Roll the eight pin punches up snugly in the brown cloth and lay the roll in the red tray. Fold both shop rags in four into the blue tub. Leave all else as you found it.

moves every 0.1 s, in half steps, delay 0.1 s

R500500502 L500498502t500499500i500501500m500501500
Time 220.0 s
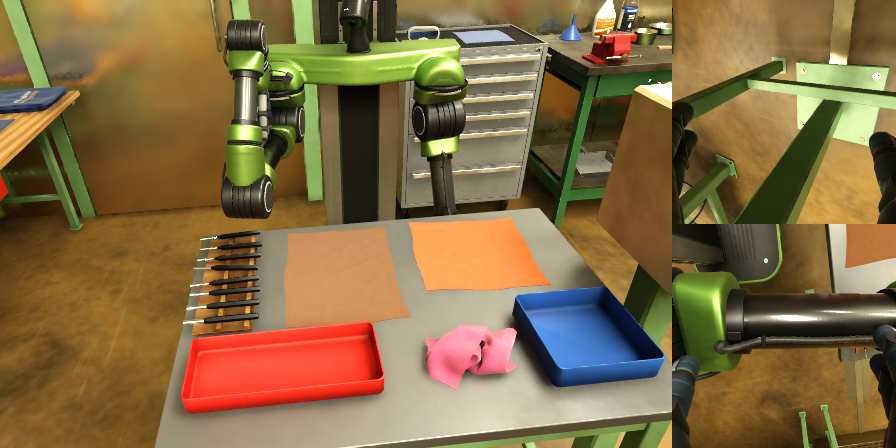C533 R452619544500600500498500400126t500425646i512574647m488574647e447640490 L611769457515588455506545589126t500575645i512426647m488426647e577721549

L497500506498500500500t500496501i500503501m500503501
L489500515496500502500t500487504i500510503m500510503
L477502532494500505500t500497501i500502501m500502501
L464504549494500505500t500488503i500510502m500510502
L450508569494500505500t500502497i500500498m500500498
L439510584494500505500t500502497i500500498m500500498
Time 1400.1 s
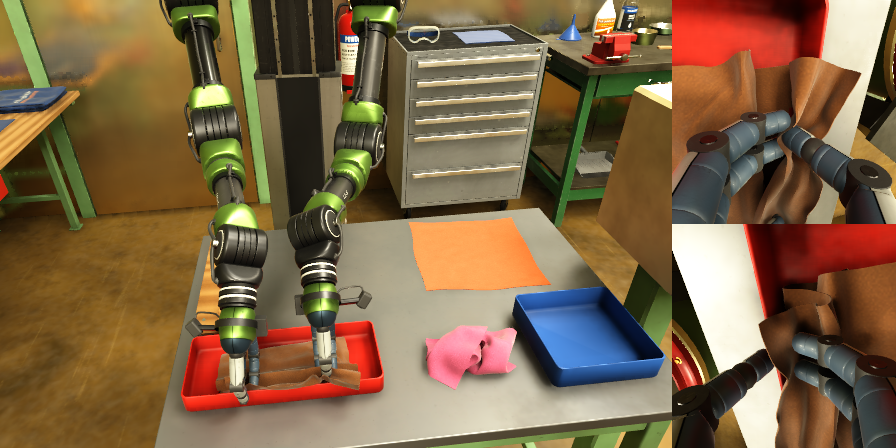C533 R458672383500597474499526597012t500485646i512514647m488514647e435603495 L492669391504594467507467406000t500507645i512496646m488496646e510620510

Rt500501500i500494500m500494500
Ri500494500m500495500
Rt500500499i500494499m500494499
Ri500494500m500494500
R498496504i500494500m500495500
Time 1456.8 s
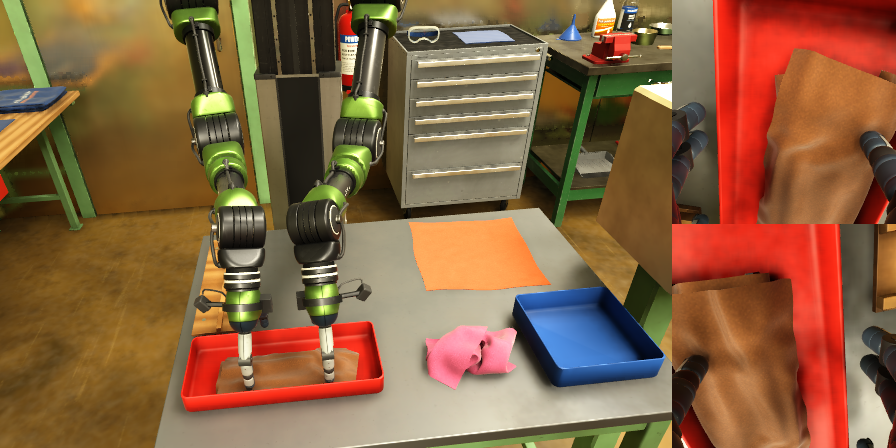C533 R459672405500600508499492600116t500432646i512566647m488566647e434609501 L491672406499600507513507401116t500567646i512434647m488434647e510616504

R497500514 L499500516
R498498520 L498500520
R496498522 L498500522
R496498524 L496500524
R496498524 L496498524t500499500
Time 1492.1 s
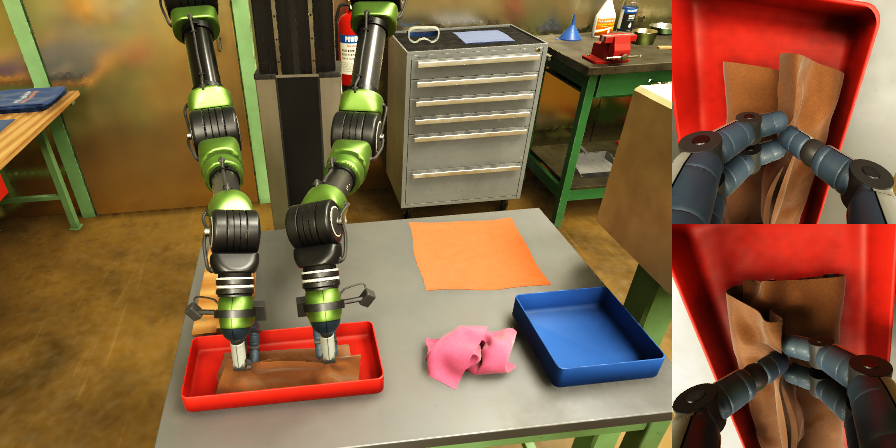C533 R457669395500600501499499600000t500495642i512507644m488506644e434603496 L492667396500600503513503401000t500505642i512494644m488495644e509609497

hold
hold
hold
hold
hold
hold
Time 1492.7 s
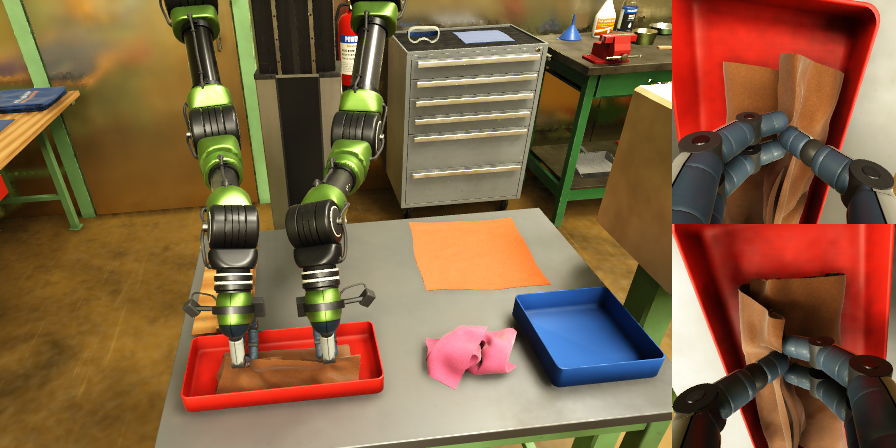C533 R457667394500600501499499600000t500495642i512507644m488506644e434602495 L492667396500600503513503401000t500505642i512494644m488495644e509609497

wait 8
R500494498496500500500 L500496500496500500500
R499492492492500499500 L501492494492500501500
R501488484488500499500 L501488488490500499500
R502486476486500497500 L502484482488500499500
R502486472486500497500 L502486478488500497500
R501488470486500497500 L502488474486500499500
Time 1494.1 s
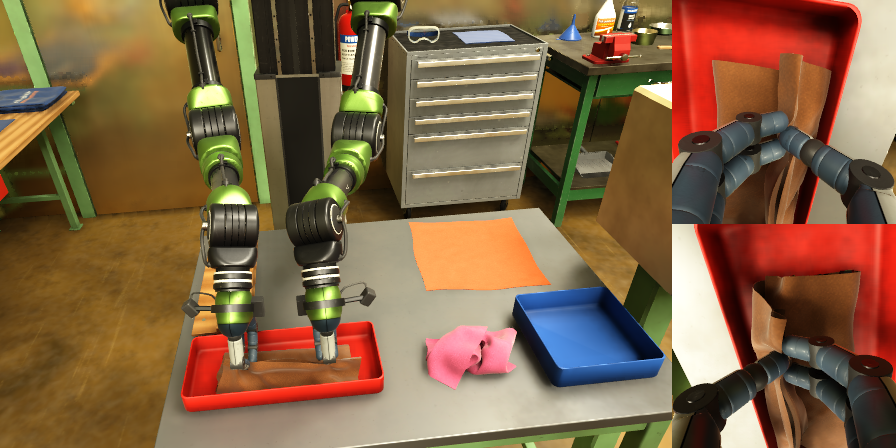C533 R458665391501600495499505600000t500495642i512507644m488506644e434603495 L492666394501600497513497401000t500505642i512494644m488495644e509610498

R502492472486500499500 L502492476488500497500
R502496476486500499500 L502494476486500499500
R502498478486500499500 L502496478488500499500
R502498478484500497500 L502498480486500499500
R500500478484500497500 L502498480486500497500
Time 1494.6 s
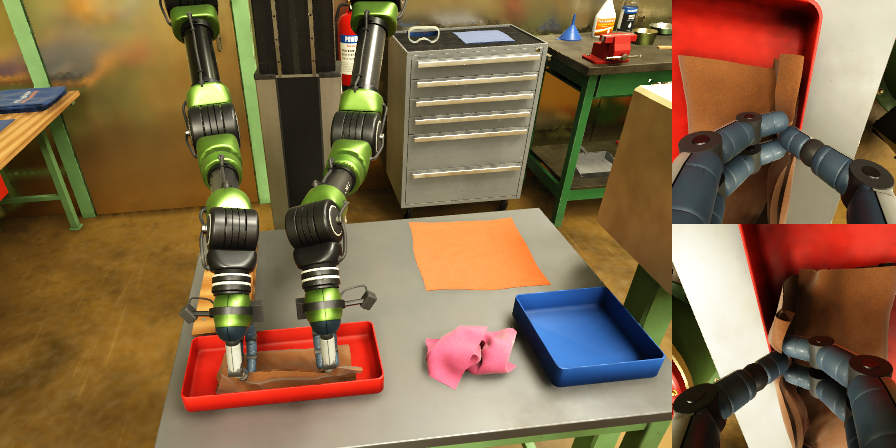C533 R458664385502599485499515599000t500495642i512507644m488506644e434601494 L493665388502599489513488401000t500505642i512494645m488495644e509609497

R500500480486500497500 L502500482486500497500
R500500482486500497500 L502500482488500497500
R501500484486500499500 L501500484488500499500
R501502484486500497500 L501502486488500499500
R501504486486500499500 L501504488488500499500
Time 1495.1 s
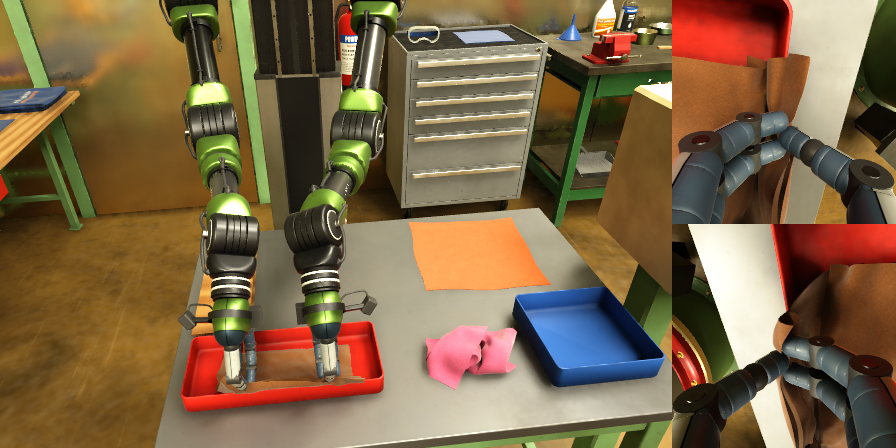C533 R458665380503597476500524597000t500495642i512507644m488506644e434601494 L493665384503598480513480403000t500505642i512494645m488495644e509608497

R499506486486500497500m500488495 L501506488486500499500
R499506488486500499500 L501506490486500497500
R499506492486500497500 L499504492486500497500
R500504496486500499500i500487494 L500502496488500497500
R500502500490500499500
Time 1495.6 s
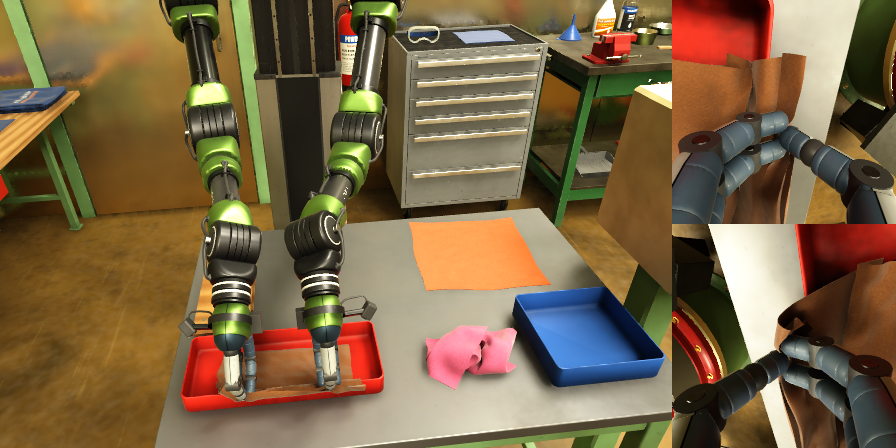C533 R459666377504594467500533594000t500495642i512507644m488506644e434601494 L494667381504596471512471405000t500505642i512494645m488495644e509610498

L500500502
L500500502498500500500
hold
hold
hold
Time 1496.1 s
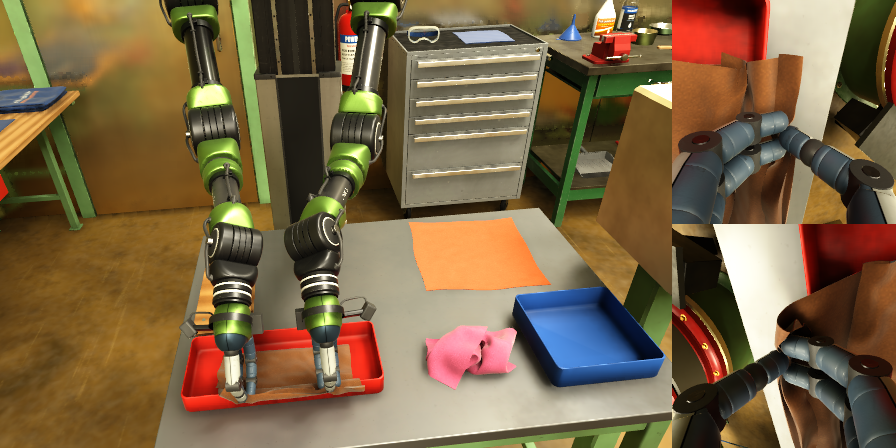C533 R459667376505593464500536593000t500495642i512507644m488506644e434602495 L493667380505595469512468406000t500505642i512494645m488495644e509610499

hold
R498496504
hold
hold
hold
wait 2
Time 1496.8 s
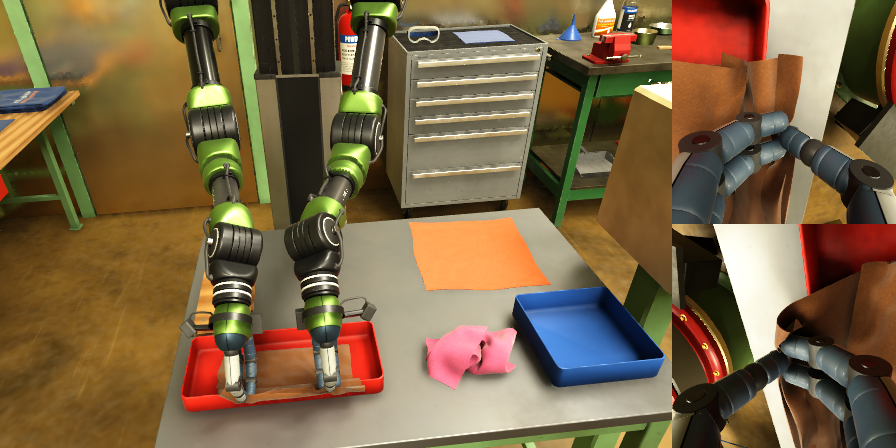C533 R459667376505593464500536593000t500495642i512507644m488506644e434603495 L493667380505595469512468406000t500505642i512494645m488495644e509610499

hold
hold
hold
hold
hold
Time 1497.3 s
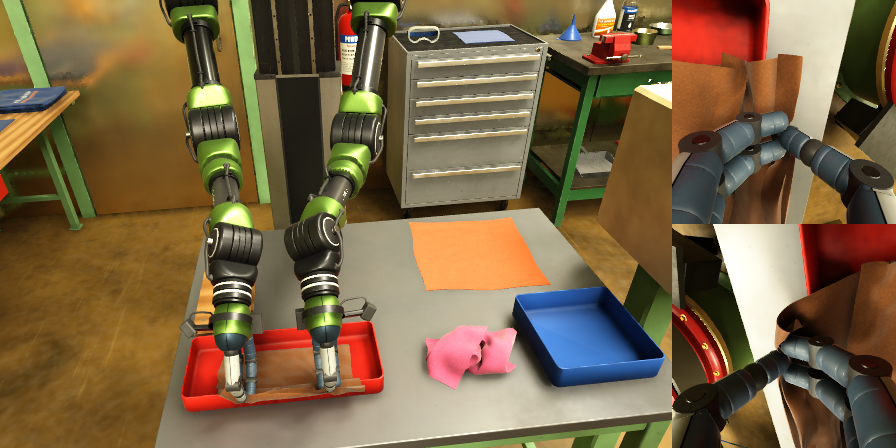C533 R459667376505593464500536593000t500495642i512507644m488506644e434603495 L493667380505595469512468406000t500505642i512494645m488495644e509610499

hold
hold
hold
hold
hold
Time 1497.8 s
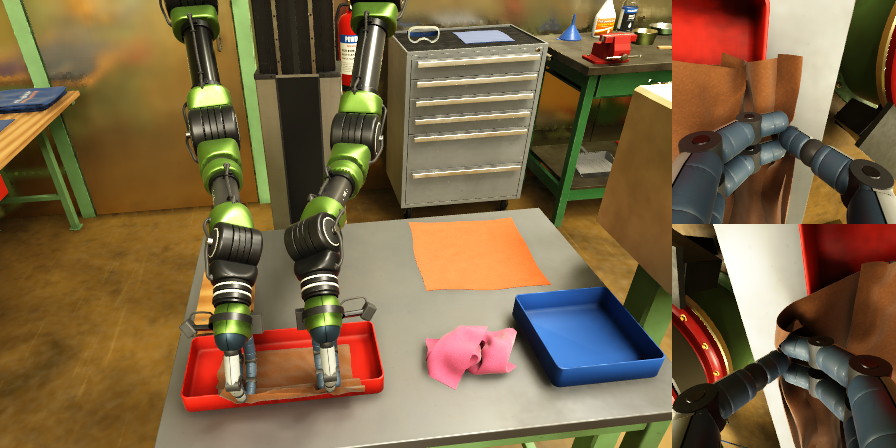C533 R459667376505593464500536593000t500495642i512507644m488506644e434603495 L493667380505595469512468406000t500505642i512494645m488495644e509610499

hold
hold
hold
hold
hold
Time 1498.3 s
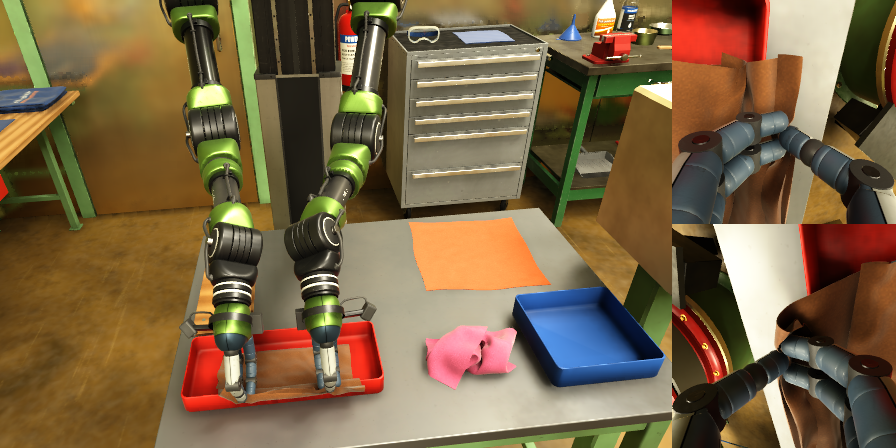C533 R459667376505593464500536593000t500495642i512507644m488506644e434603495 L493667380505595469512468406000t500505642i512494645m488495644e509610499

hold
hold
hold
hold
hold
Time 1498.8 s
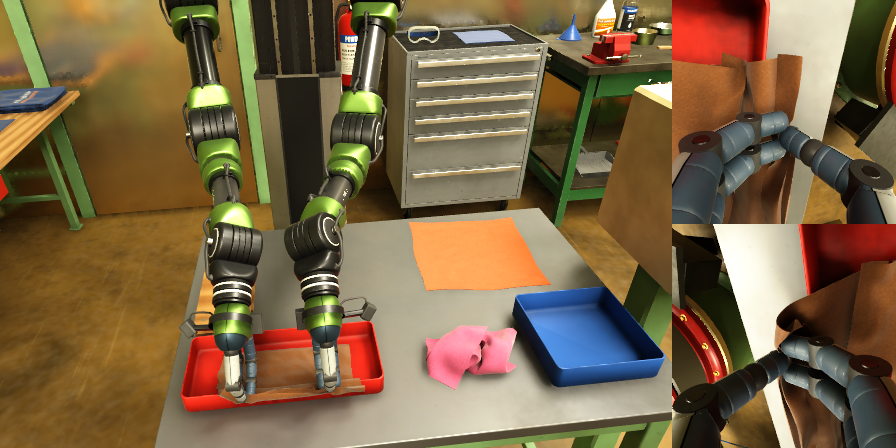C533 R459667376505593464500536593000t500495642i512507644m488506644e434603495 L493667380505595469512468406000t500505642i512494645m488495644e509610499

hold
hold
hold
hold
hold
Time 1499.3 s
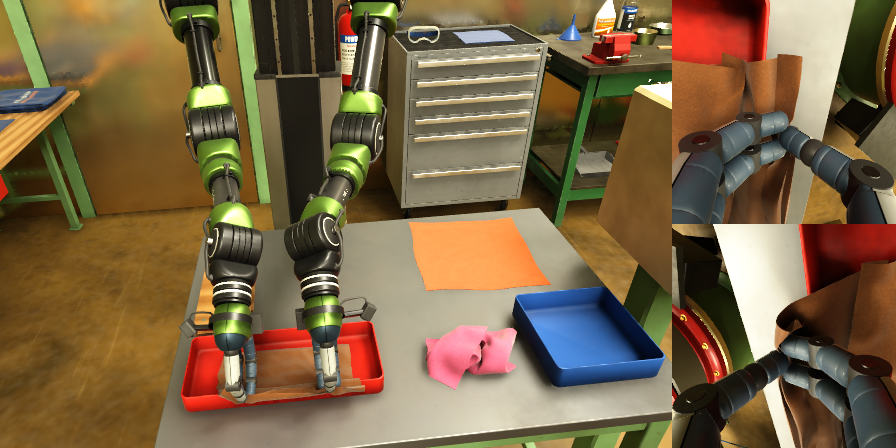C533 R459667376505593464500536593000t500495642i512507644m488506644e434603495 L493667380505595469512468406000t500505642i512494645m488495644e509610499

hold
hold
hold
hold
hold
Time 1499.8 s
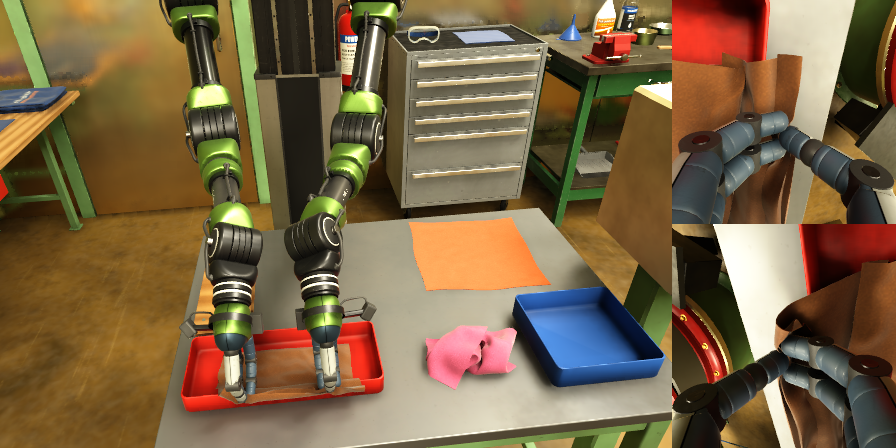C533 R459667376505593464500536593000t500495642i512507644m488506644e434603495 L493667380505595469512468406000t500505642i512494645m488495644e509610499

hold
hold
hold
hold
R498498502496500500500 L500498502496500500500
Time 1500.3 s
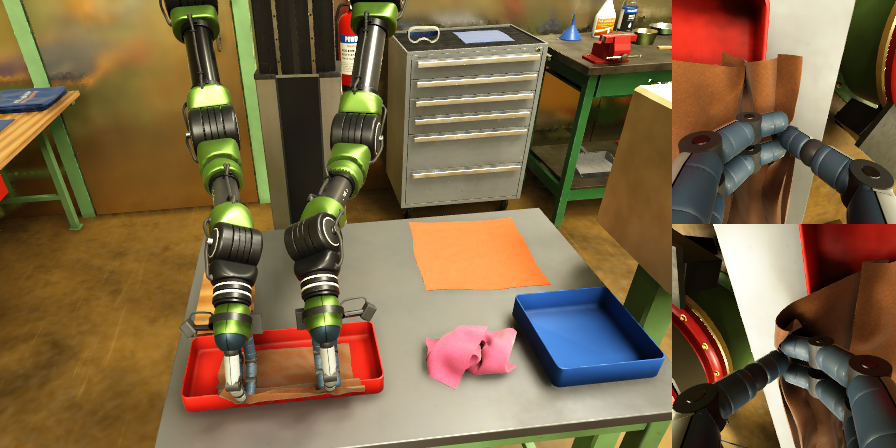C533 R459667376505593464500536593000t500495642i512507644m488506644e434603495 L493667380505595469512468406000t500505642i512494645m488495644e509610499

R498498500494500499500 L500498500494500499500
R498500496490500499500 L500500496490500499500
R499500494490500499500 L499500494490500499500
R499502494490500499500 L499500494490500499500
R499500494490500499500 L501500494490500499500
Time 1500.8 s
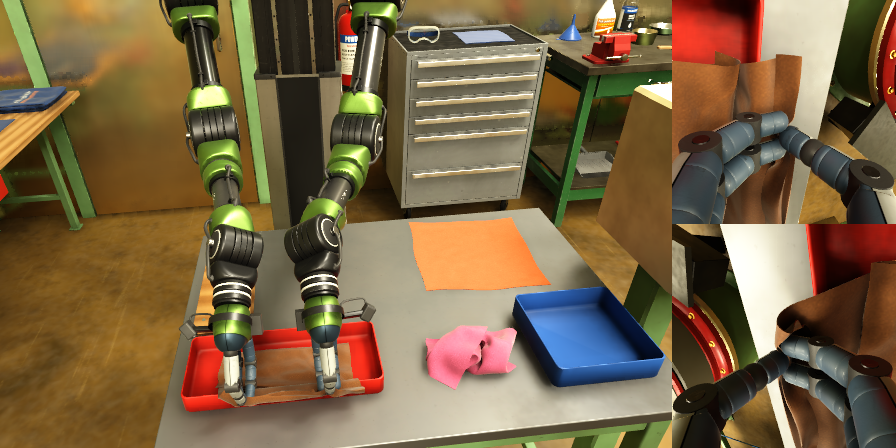C533 R459667375505591459500541591000t500495642i512507644m488506644e434603496 L493667379505593464512464408000t500505642i512494645m488495644e509611500

R499496492492500499500t500508496i500492497m500493497 L501496492492500499500t500491496i500507497m500507497
R499494492t500497501i500502501m500503501 L501494490t500502500i500497500m500497500
R497492494t500489503i500508502m500509502 Lt500511503i500491502m500490502
R498494498t500488504i500509502m500510502 L502496496
R498496500t500489503i500509502m500510502 Lt500511503i500491502m500490502
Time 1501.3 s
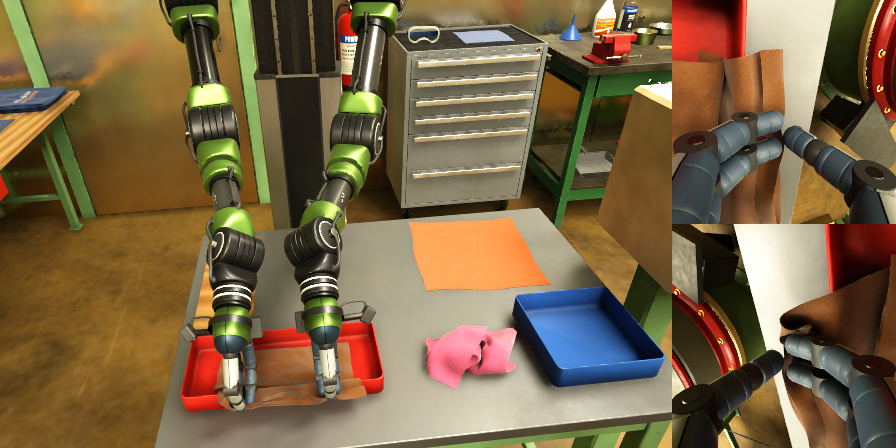C533 R459667373506589456501544590006t500488644i512511646m488511646e434602494 L494667377506592461512460409005t500511644i512489646m488490645e509611499

R498496500t500494501i500506501m500506501 L502496498t500506501
R498494498 L502496498t500504500i500495500m500495500
R498494498t500498500i500503500m500503500 L502494496t500503500i500496500
R498486500m500502500 L500490500m500498500
R498480504t500498500i500502500m500502500 L500482502t500502500i500498500m500498500
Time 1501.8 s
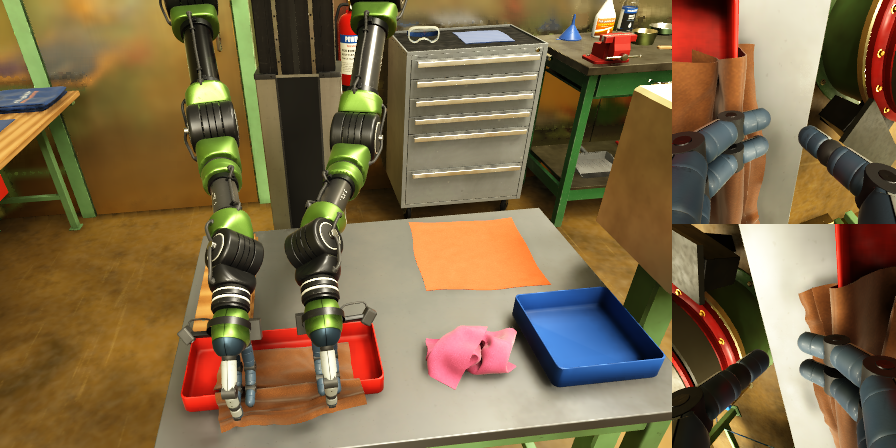C533 R459667371506589455501545590022t500480646i512519647m488519647e434600493 L494667376506592461512460409022t500520645i512481647m488481646e509610498

R499470508 L500470504t500502500
R499462510t500498500i500502500m500502500 L499464506t500502500i500498500m500498500
R499462510 L499462508
R497468512 L499470510
R496480518506500501500 L500480518506500501500
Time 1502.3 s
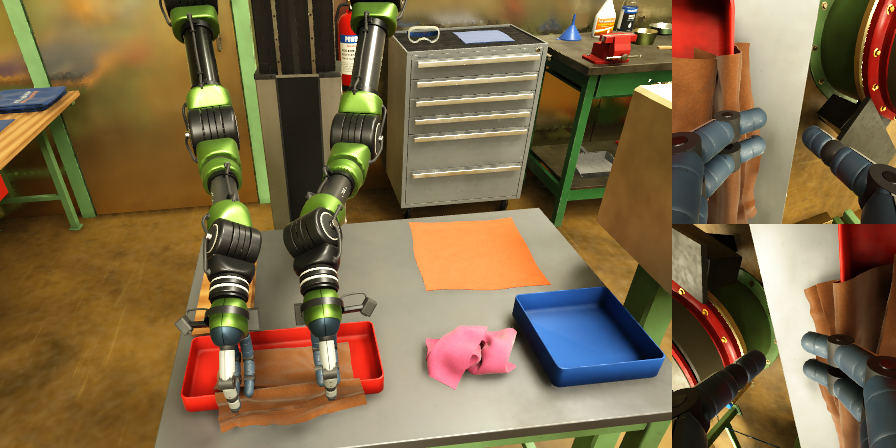C533 R459661372506589456501545590027t500477646i512522647m488522647e433603495 L494661377506592460512460409027t500523646i512478647m488479646e509611499

R494488529512500501500 L496488526512500501500m500499500
R494494543518500502500 L494492541518500502500
R493496553520500502500 L493496553520500502500
R493496559520500502500 L493496559522500502500
R495498559522500502500 L495498559522500502500
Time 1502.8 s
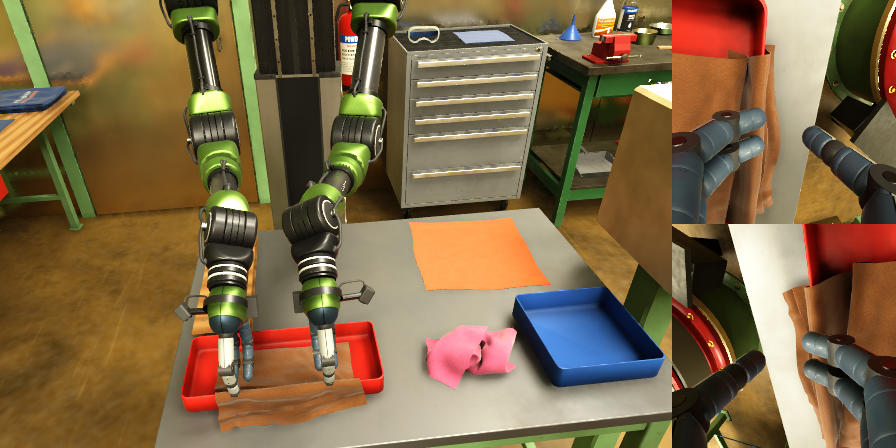C533 R457660379504593464500536593028t500477646i512522647m488522647e432607499 L493660383505595469512469406028t500523646i512478647m488478646e509613501

R496500551522500502500 L496500551520500502500
R500504542524500504500 L498506542520500504500
R501510536524500504500 L499510536520500504500
R503514532524500504500 L501514532520500502500m500501500
R502516528524500504500 L501516530520500502500
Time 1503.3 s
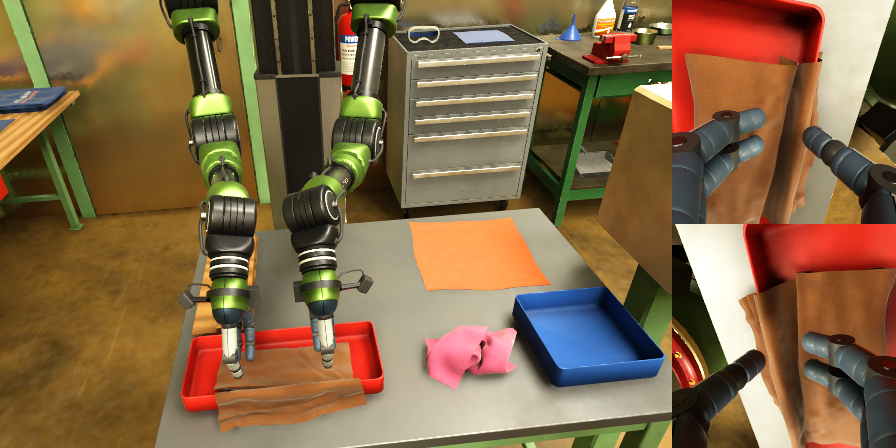C533 R457661388502598479500521598028t500477646i512522647m488522647e432610501 L492661392502598483513483402028t500523646i512478647m488478646e509615504

R502516526524500504500 L500518526518500502500
R502514520524500504500 L500516520518500502500
R503512516522500502500 L501512514518500502500
R503506510516500503500 L501506508
R501502506
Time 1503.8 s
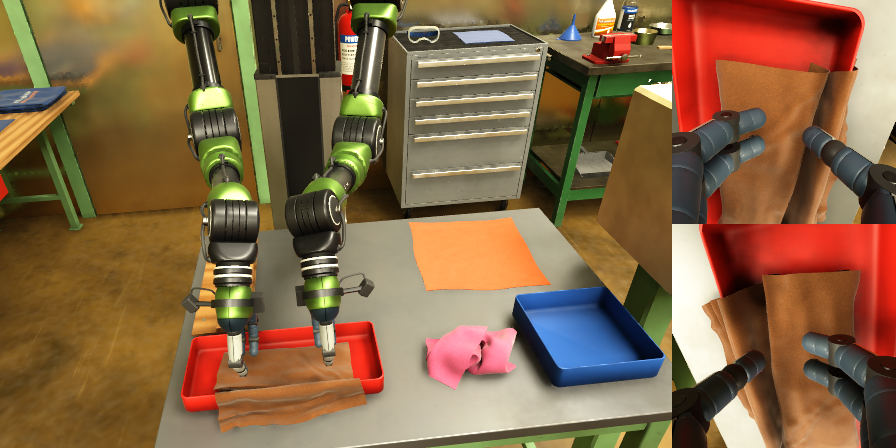C533 R458664392500600495499505600028t500477646i512522647m488522647e434605497 L492664397501600496513496401027t500523646i512478647m488479646e509613502

hold
hold
hold
hold
R499504506502500500500 L498504504502500500500m500499500
R499512508506500499500t500499500 L498512504t500501500i500499500
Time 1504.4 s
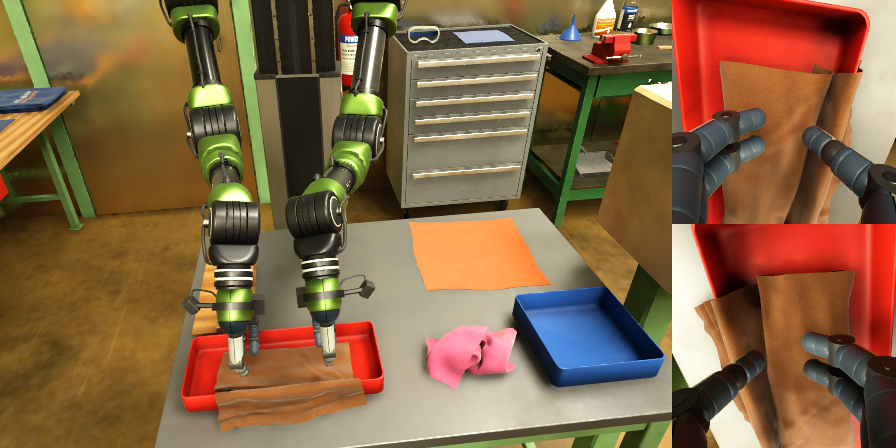C533 R458664392499600498499502600028t500477646i512522647m488522647e434602495 L492664397501600497513497401027t500523646i512478647m488479646e509612501

R497522514508500499500 L497522506504500500500
R497528516508500499500i500501500m500501500 L497528506t500501500m500499500
R498534518508500499500 L497530506
R497532514508500499500 L499530506502500502500
R497526510 L498526504
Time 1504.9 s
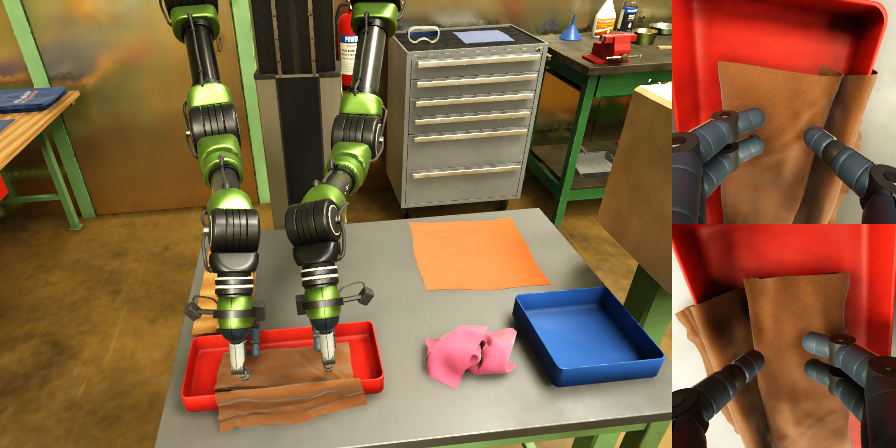C533 R457669394500600502499498600029t500476646i512523647m488523647e434601494 L492669397501600499513499401029t500524646i512477647m488477646e509612500

R499518508504500500500 L500520502
R499514506 L500514502
L500508502
R498504504
hold
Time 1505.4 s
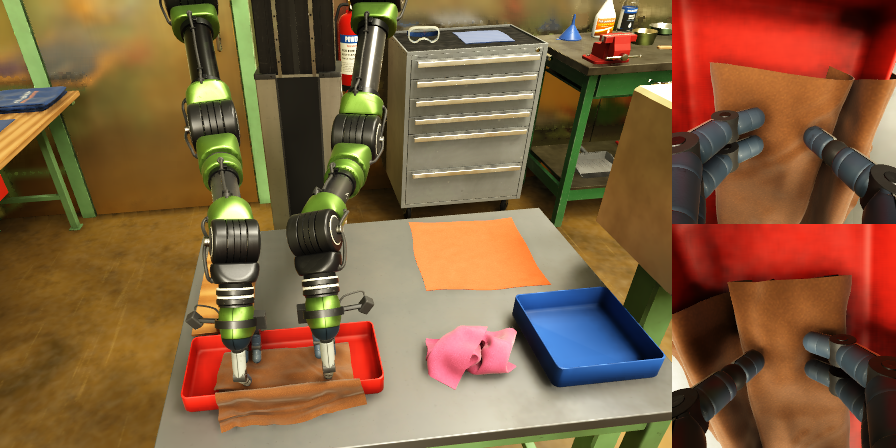C533 R457673395500600505499495600029t500476646i512523647m488523647e435599492 L492673398500600500513500401029t500524645i512477647m488477646e509611500

Lt500501500
Rt500502499i500498499m500499499 Lt500499500i500501500
Rt500502500m500498500 L500502504t500496499i500504499m500503499
Lt500491497i500508497m500507498
Rt500503499i500497499 Lt500489497i500510497m500509498
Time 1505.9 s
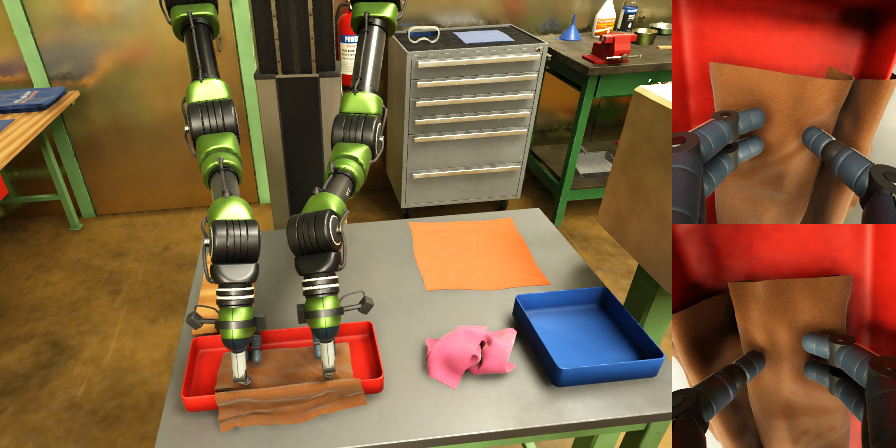C533 R457674395500600505499495600027t500477645i512522646m488522646e435598492 L492673398500600500513500401027t500522645i512478647m488478646e509611500

Rt500507498i500494499m500495499 Lt500493498i500506499m500506499
Rt500508498i500494499m500494498 Lt500499500i500502500m500502500
Rt500504499i500497500m500496499 Lt500501501i500500501
Rt500502500i500498500 L498498504t500503502i500498501m500499501
R501500508t500496502i500502501m500503501 Lt500504502i500497501m500498501
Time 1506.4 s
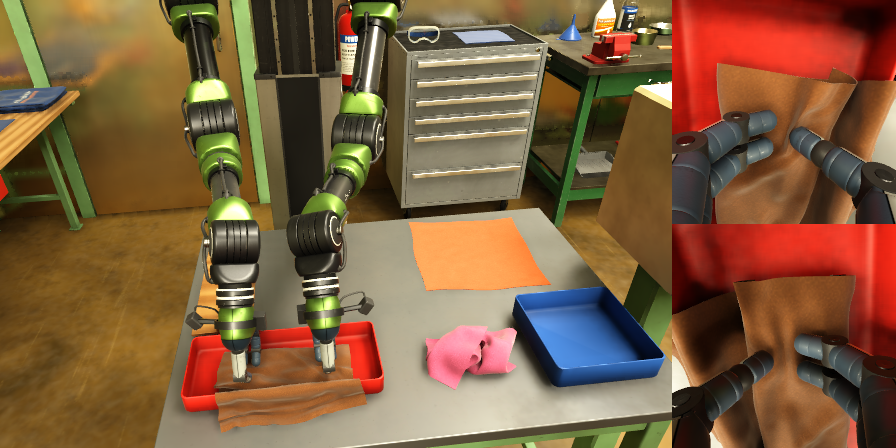C533 R457674395500600505499495600015t500484644i512516645m488516645e435598492 L492674398500600500513500401011t500513643i512486645m488485645e509611500

Rm500502501 L499500506t500505502i500496502m500497502
Rt500496502 Li500496502
R499502506t500497502 Li500496502
L500500504i500496501
Rt500501500 Li500498501m500501500
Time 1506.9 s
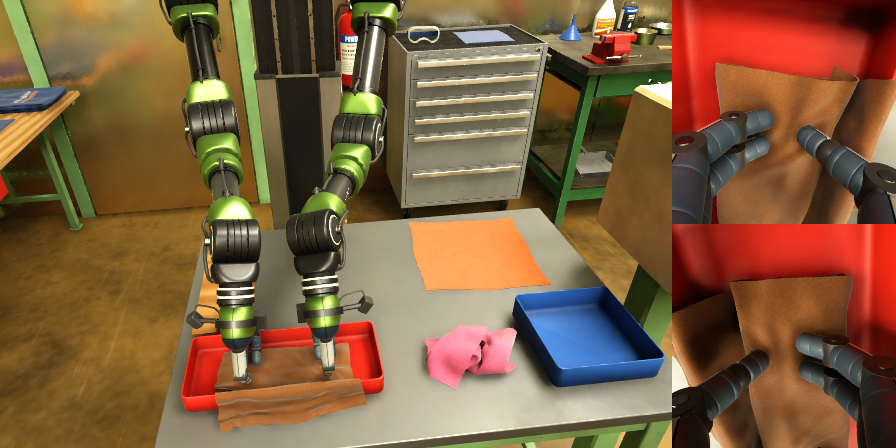C533 R457674396500600505499495600021t500480646i512518646m488518646e435599492 L491673398500600500513500401019t500519645i512483646m488482647e509612500

Rt500506498i500497499m500497499 Lt500496499i500503499m500504499
Rt500511496i500493498m500493498 L500498504t500492497i500508498m500507498
Rt500515494i500490497m500489497 Lt500489496i500510497m500509497
Rt500509496i500494498m500494498 Lt500493498i500507498
Rt500505498i500496499m500496499 Lt500498500i500502499m500503499
